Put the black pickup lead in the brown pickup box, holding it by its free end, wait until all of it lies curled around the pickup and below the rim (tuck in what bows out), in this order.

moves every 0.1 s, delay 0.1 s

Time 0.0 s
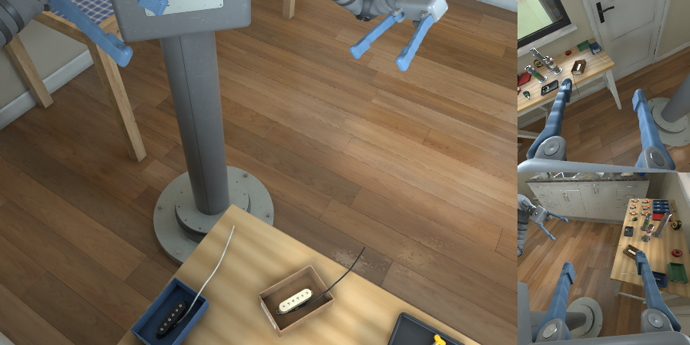C554 R459595383582553480479495402124e351623387 L561639425436545438453540579124e579665523

hold
L500500494497498504500
L500500484493495510500
L500501472486492518500
L501501463481489525500
L501502457478487529500
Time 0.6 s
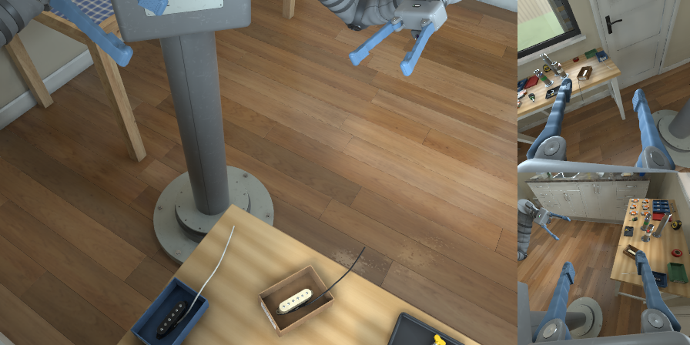C554 R459595383582553480479495402124e351623387 L561639419435531431443541571124e574671520

L501503454478485531500e419560457
L501505453480482532500
L501507452484479532478
L502510451491475531500
L502513451499473529472e406519460
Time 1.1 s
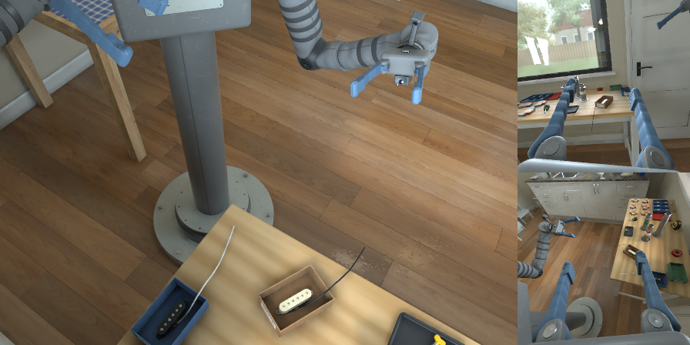C554 R459595383582553480479495402124e351623387 L562641399452481414413525543102e542694503

L502516451507472526500e414510464
L501520451514472523472e424502466
L501524451520473518500e444497470
L500528453526475512472e470497478
L500527461527480506500e493498482
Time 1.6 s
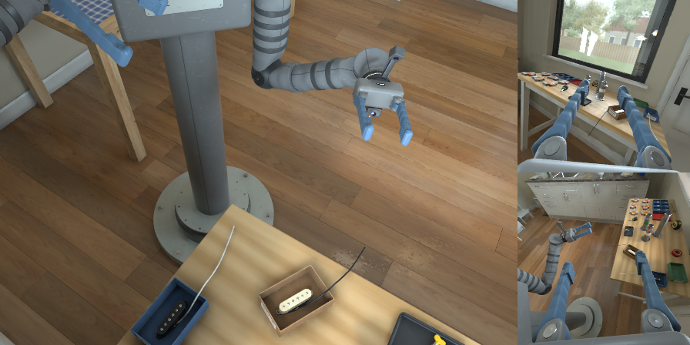C554 R459595383582553480479495402124e351623387 L562650377495485401401489506053e508699487

L501522472524486501500e526501499
L502517483517492498500e551502517
L502511492510496498500e547502521
L500506497e528500514
hold
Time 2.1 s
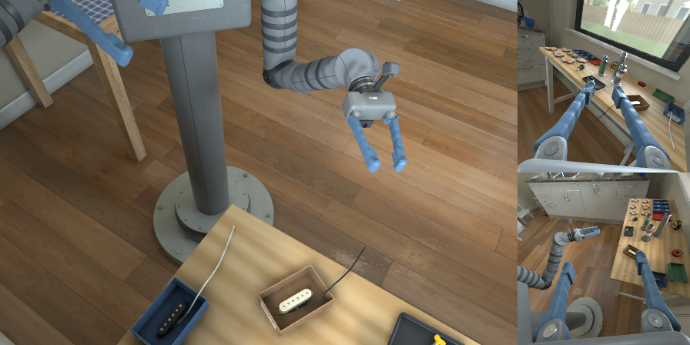C554 R459595383582553480479495402124e351623387 L562658367512512401402488487036e516699487

hold
hold
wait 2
L499498499499501499500
L497494497498502497500
L494489494496503495500
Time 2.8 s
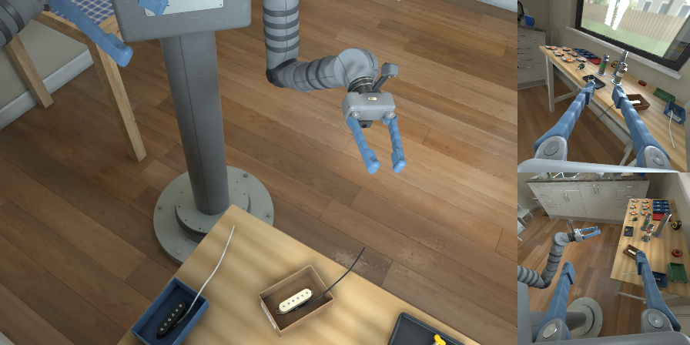C554 R459595383582553480479495402124e351623387 L562658367511512401401489487036e519699489

L491483492493503493500
L489478490491504491500
L486473489489505489500
L484468488487505488500
L482463489484505487500e505499494
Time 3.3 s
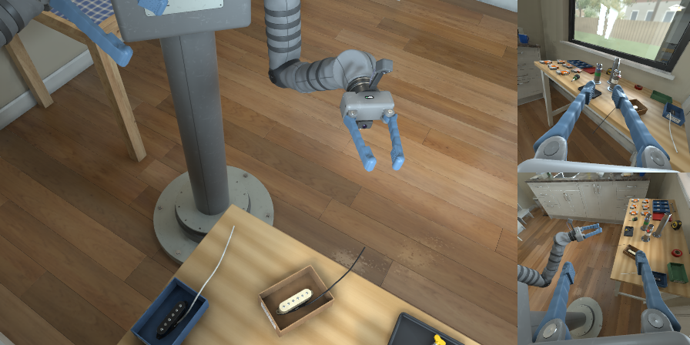C554 R459595383582553480479495402124e351623387 L558650364507502400400499493036e521699488

L481459490482504486500
L482455491480503486500
L483453493479501486500
L484452495477499486500e512498493
L487452499477496487500e512497492
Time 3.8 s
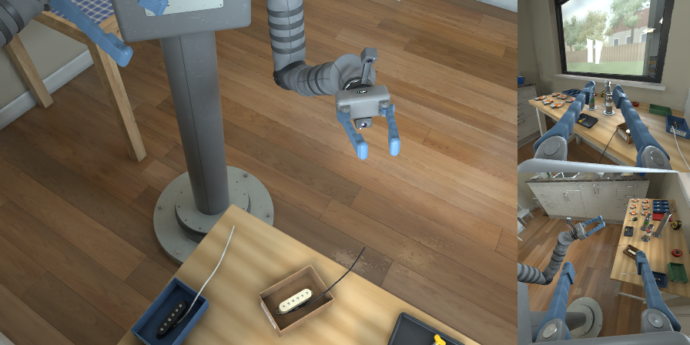C554 R459595383582553480479495402124e351623387 L551633359500476403402518496036e525698485

L492453501477493489500e513497492
L497456503477491491500e515496492
L503461504479488493500e517496491
L510468504481484495500
L516475503485481497500e519494491
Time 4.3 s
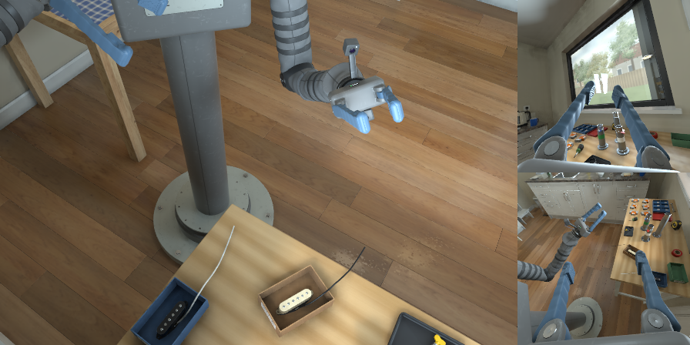C554 R459595383582553480479495402124e351623387 L548614360502446416407530478036e530697481

L522485501489478500500e519494490
L528496498494475502500e518494489
L533508494500473504500e518493490
L537520492506471504500e517493489
L538532489513470505500e516493489
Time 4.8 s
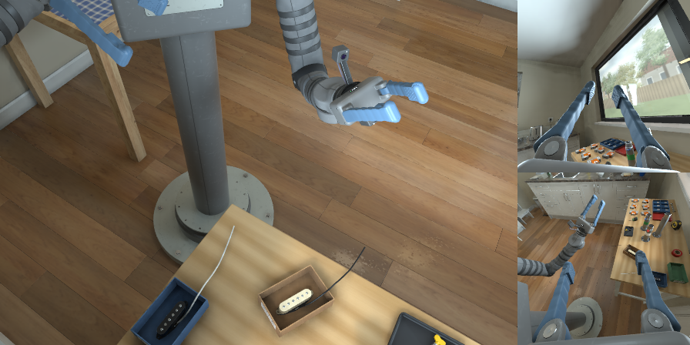C554 R459595383582553480479495402124e351623387 L557608360526434429420526446036e538694477

L537545487520469504500e516492490
L535555487527469503500e516492489
L532565488533470502500e516492490
L529571491539472500500e516491490
L525577496544474499500e515491490
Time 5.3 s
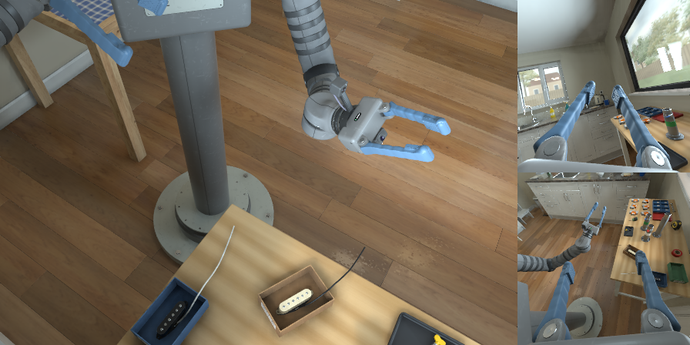C554 R459595383582553480479495402124e351623387 L572626355560456433448542426036e546691473

L521579501548477498500e515491490
L516579504550480499500e513491488
L511575505548485502500e509491485
L504568503541490508500e504492481
L497558500533495514500e500492478
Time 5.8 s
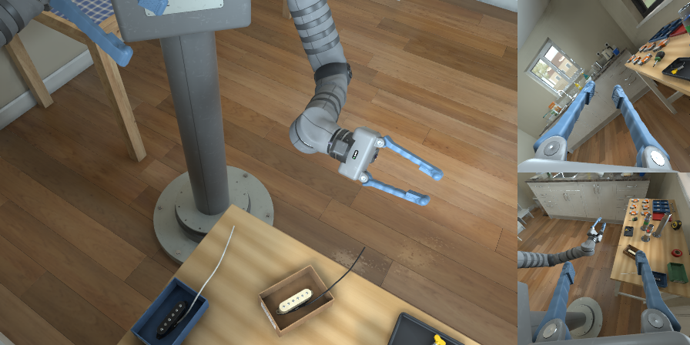C554 R459595383582553480479495402124e351623387 L581659354580498440470585456036e552687469

L489550496525497519500e496493476
L482542493520499522500e493493474
L476536492517500522500e492493474
L473531492515502520500e492492476
L472526493515503518500e493492478
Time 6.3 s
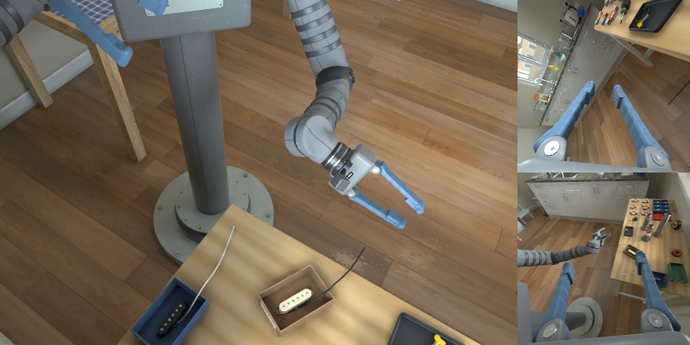C554 R459595383582553480479495402124e351623387 L577680353578538450450586488036e551684460

L472522495514504517500e494492479
L472517495513504515500e494492480
L473514497512504513500e494493482
L475511497511505511500e495493484
L477509498510505510500e495494486
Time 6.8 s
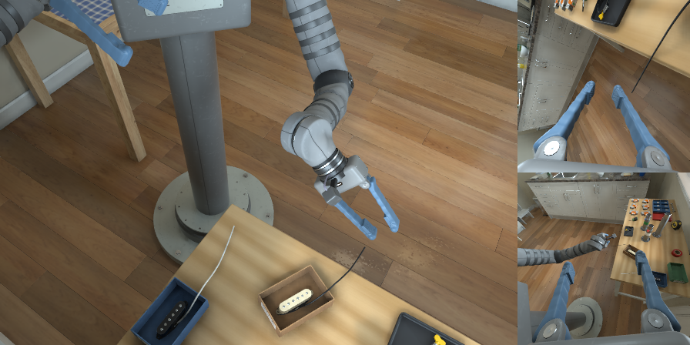C554 R459595383582553480479495402124e351623387 L565689351564564457432573506036e549680451

L480506498508505508500e496494488
L482504499507504507500e497495490
L485503499506504505500e497496491
L488502500505503504500e498497493
L492502500503502503500
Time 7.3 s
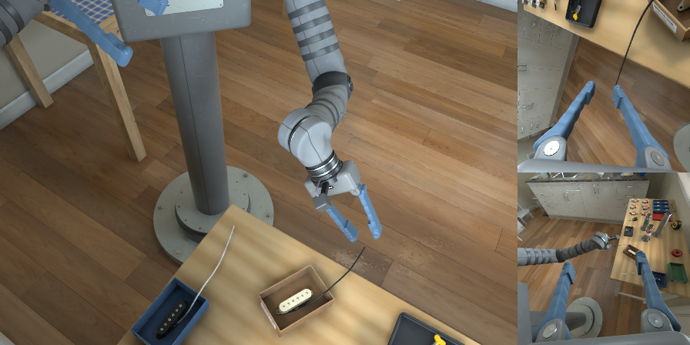C554 R459595383582553480479495402124e351623387 L556692350553575461425563519036e548678446

L496500500502501502500
hold
hold
hold
L503512498501497497478
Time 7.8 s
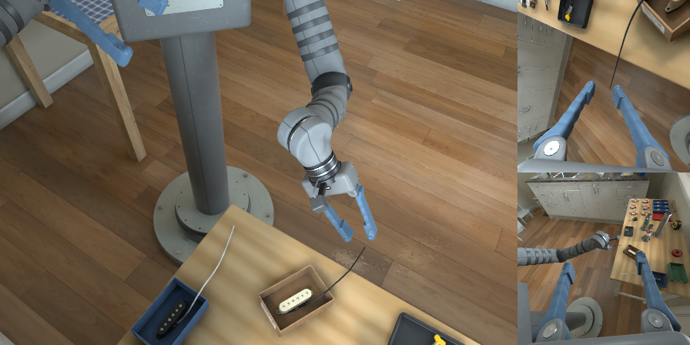C554 R459595383582553480479495402124e351623387 L554692350550578463423560523036e547677445

L507524495502494495500
L510534494503493493500
L511535494503493494500
L509530496502496496500
L507523497501498498475
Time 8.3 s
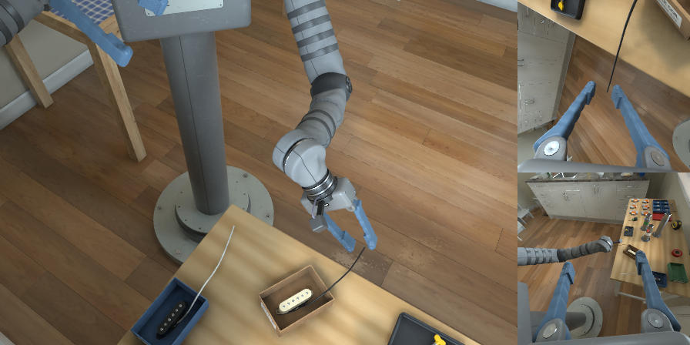C554 R459595383582553480479495402124e351623387 L557702348558576469426564519025e546677443

L505513498
hold
hold
L498499501499501502500
L483492507498504513500
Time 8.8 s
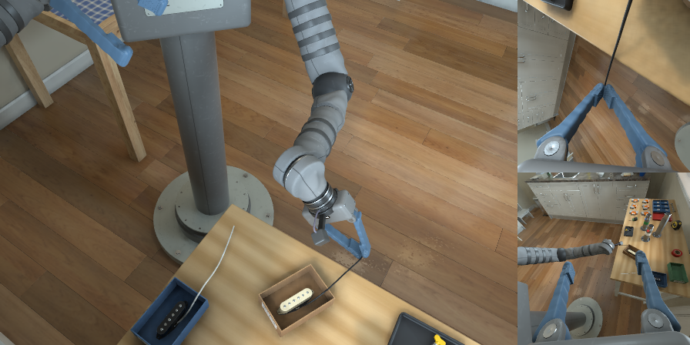C554 R459595383582553480479495402124e351623387 L559708347560575471427566519000e547676443

L468483513496508524500
L456475517494512533500
L452472518494513536500
L450472517495512538500
L452473514496511537500
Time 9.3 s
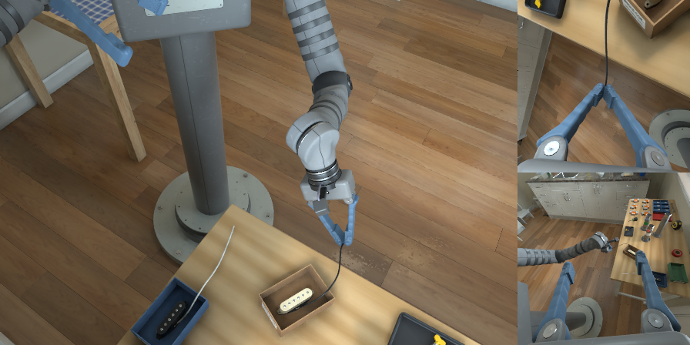C554 R459595383582553480479495402124e351623387 L546701352529587461412540524000e548680450

L465480509498507527500e493506504
L481489505
hold
hold
hold
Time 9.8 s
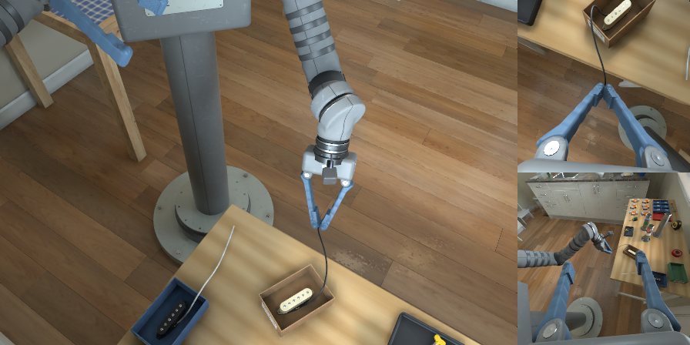C554 R459595383582553480479495402124e351623387 L533693356495590456406510532000e546682452

hold
hold
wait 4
L484495495505494511500
L468489491510489521500
L456484487514485528500
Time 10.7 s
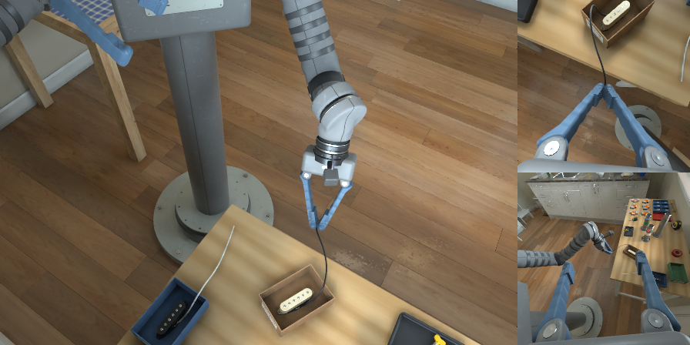C554 R459595383582553480479495402124e351623387 L531693355490591459404503529000e545682451

L454483486516483530500e484483467
L455484485516483531500
L455485484516482531500
L458487482516480529500
L460489479516477527500e481490481
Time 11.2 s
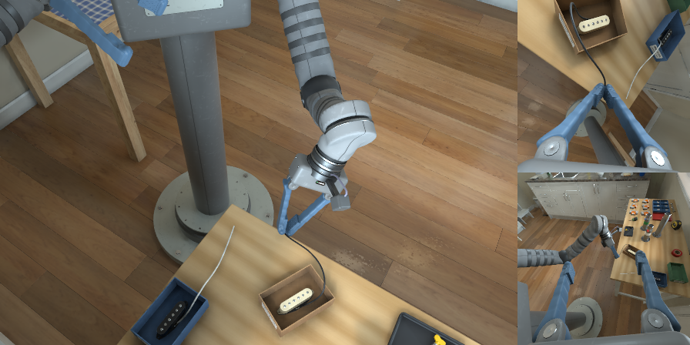C554 R459595383582553480479495402124e351623387 L512686349459587473409458501000e539675438

L465492475517474523500e477491482
L469495473517471518500e476491483
L475499470518469513500e478489482
L481502469519468508500e479486482
L486504467519467505500
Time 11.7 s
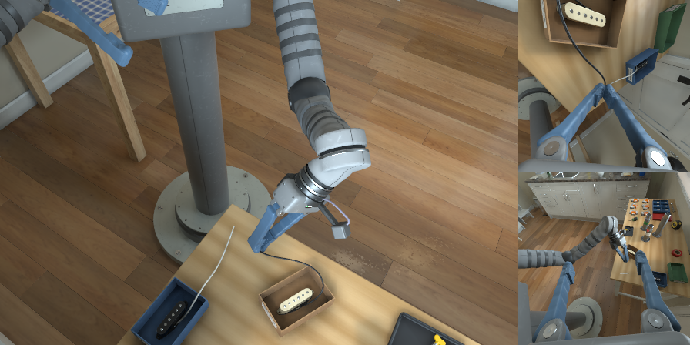C554 R459595383582553480479495402124e351623387 L498684338445579474434440455000e531671430

L490505467520467503500
L493505466520466503500
L497505464519466504500
L499505463518466505500
L502504463517466506500
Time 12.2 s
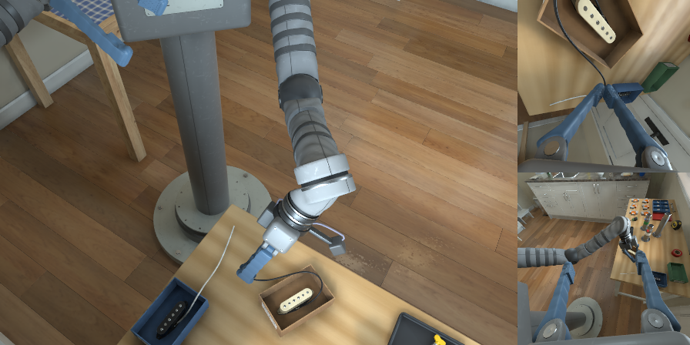C554 R459595383582553480479495402124e351623387 L494686323452584474470456415000e524661420

L504503463516466508500
L507502464514465509500
L510501465510464510500
L512500467507463510500
L515499471503462510500
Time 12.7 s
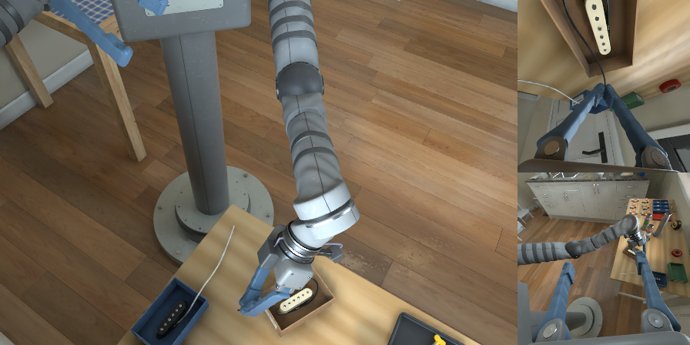C554 R459595383582553480479495402124e351623387 L496687308455584469522477405000e522646411

L517498475500462508500
L518499482497461507500
L519499487495461505500
L519499493495461505500
L519499497496461505500
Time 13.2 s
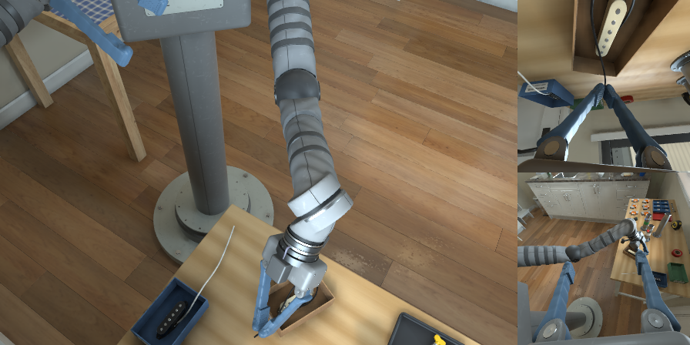C554 R459595383582553480479495402124e351623387 L503687299469579447571481432000e521653415

L517499503499462506500e480525516
L516500507503462508500
L514502511508464510500
L512504514512465513500
L508505516516468515500e488487491
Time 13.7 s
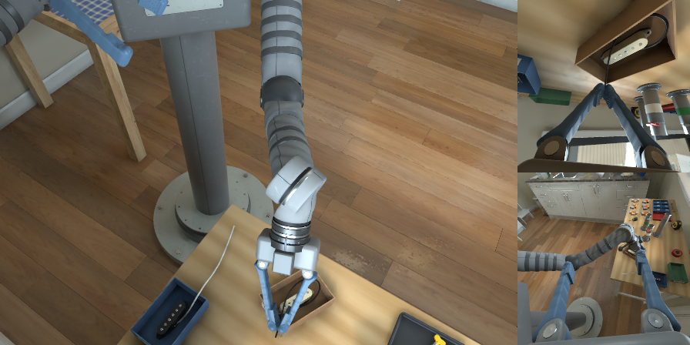C554 R459595383582553480479495402124e351623387 L510687301493579439597493479000e514663420

L505505517518471518500e494481487
L504505518520473520500e503477484
L502506519521474521500e502475484
L502506520521474519500
L503506520519473516500
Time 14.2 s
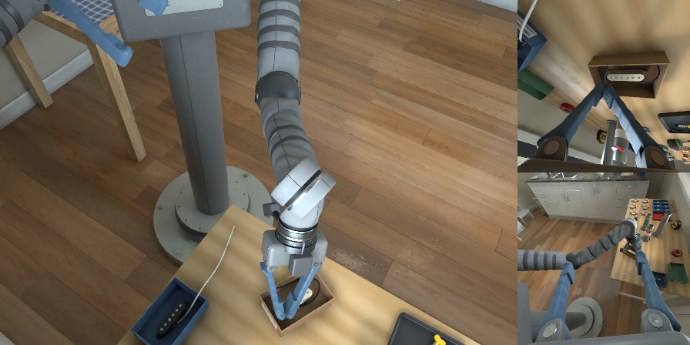C554 R459595383582553480479495402124e351623387 L512689309491591459596519522000e511656416

L508506517511473503500e496496498
L512505513504475490500e494510506
L510503507500483487500
hold
hold
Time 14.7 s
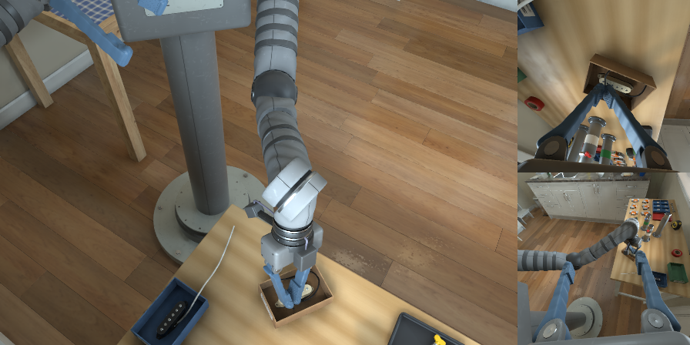C554 R459595383582553480479495402124e351623387 L516691315504595468582515555000e509654415

L500500501500499499500
hold
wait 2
L500501500500500500513
hold
hold
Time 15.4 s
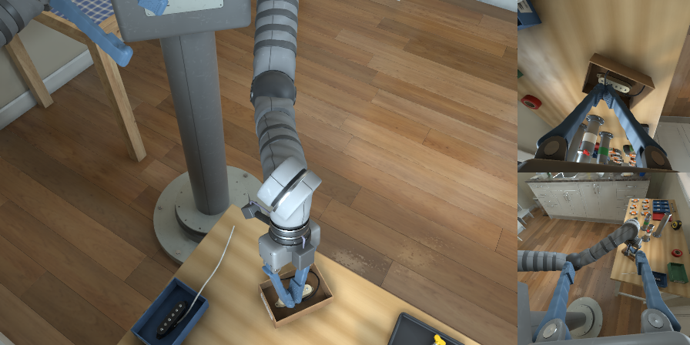C554 R459595383582553480479495402124e351623387 L516691315506594468581514556000e508655415

hold
hold
hold
L499499497498500499500
L498498492495499497500
L497495488493499495500
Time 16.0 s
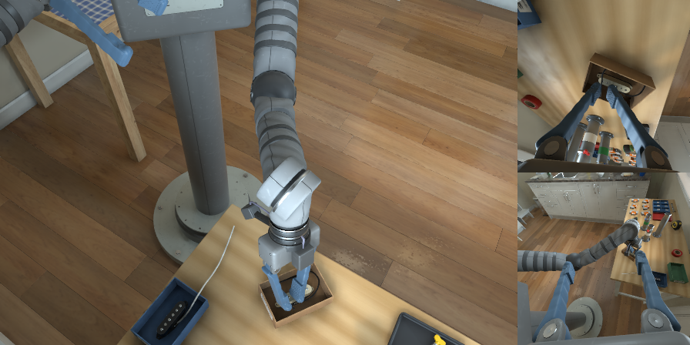C554 R459595383582553480479495402124e351623387 L516691314507594467582514556013e508655416

L497491487493499495500
L498484487494499496500
L500476487497500498500
L500475490
L500483494
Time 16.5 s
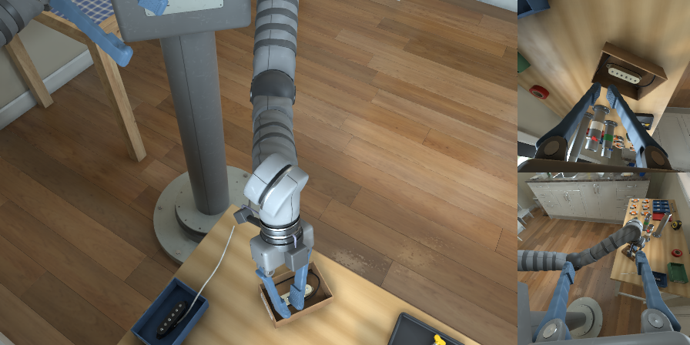C554 R459595383582553480479495402124e351623387 L515685309512591460582514556013e508654415

hold
L500498499
hold
hold
L500485513498501502520e504511506
L499471525497502504540e505520511
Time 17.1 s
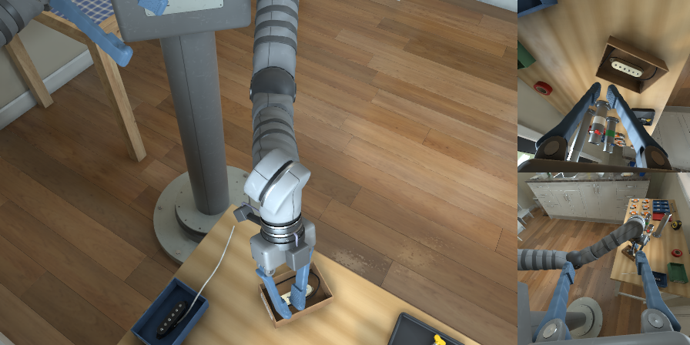C554 R459595383582553480479495402124e351623387 L515682308512591460582514556013e508651413

L499459535496503505540e507524514
L499457538496503506540e503520512
L500456539496503506540e500515510
L500458538496503506522e499510507
L500470527e499505503
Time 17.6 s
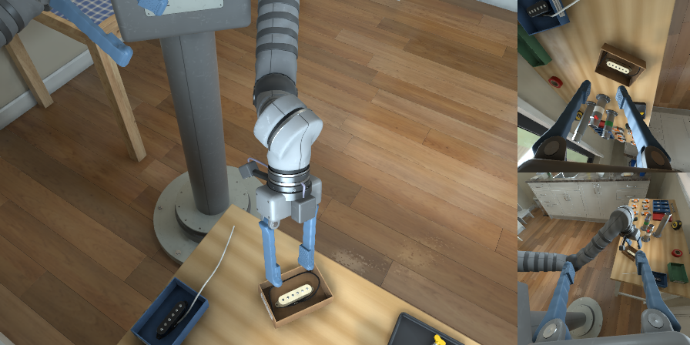C554 R459595383582553480479495402124e351623387 L514667321504588454582523552053e510659418

hold
hold
hold
hold
hold
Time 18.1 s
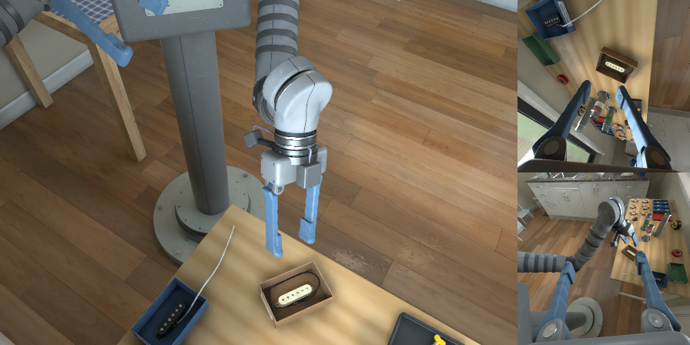C554 R459595383582553480479495402124e351623387 L514659328501587451583527550053e510660419

hold
hold
hold
hold
hold
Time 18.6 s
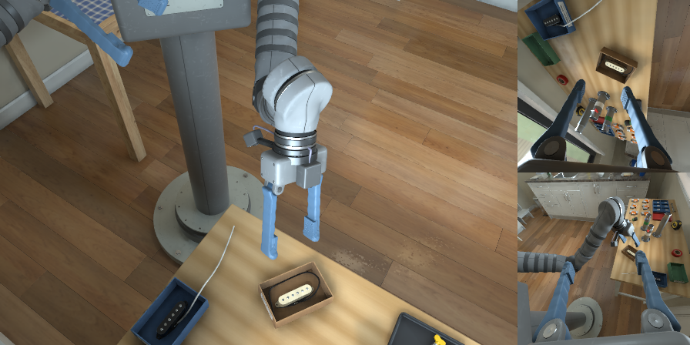C554 R459595383582553480479495402124e351623387 L514659328500588452583527550074e509660419

hold
hold
hold
hold
hold
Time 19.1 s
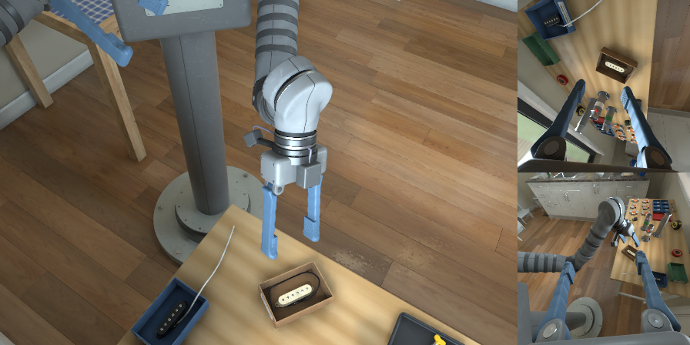C554 R459595383582553480479495402124e351623387 L514659328500588452583527550074e509660419

hold
hold
hold
hold
hold
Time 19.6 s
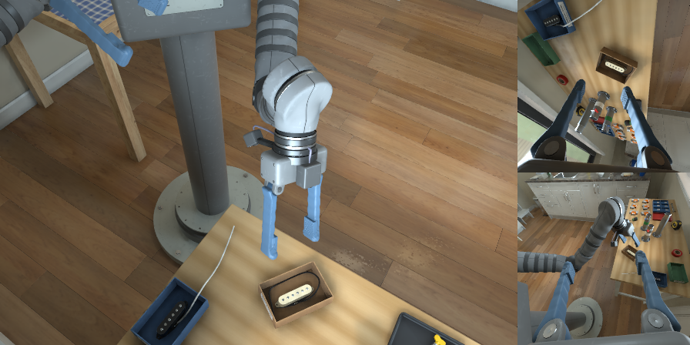C554 R459595383582553480479495402124e351623387 L514659328500588452583527550074e509660419

done
